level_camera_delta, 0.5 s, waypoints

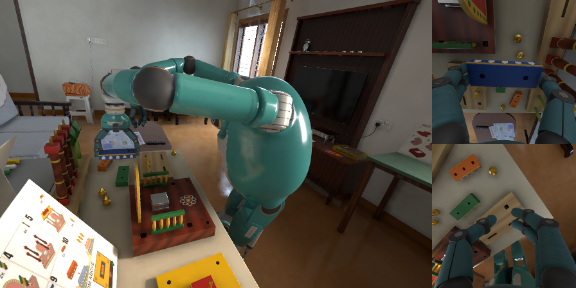R -349 336 955, 0 100 0, 28 0 96, 25, tips 0 -21 145, 12 20 146, -12 20 146. L -319 347 661, -1 100 0, -93 -1 -37, 113, tips 0 66 146, 12 -64 147, -12 -64 147. Base. Camera 539, 5 38 92, 99 -12 0

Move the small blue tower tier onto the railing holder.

R500500500500500500499t500500500i500500500m500500500 L560519600500579499485t500484503i500514502m500513502
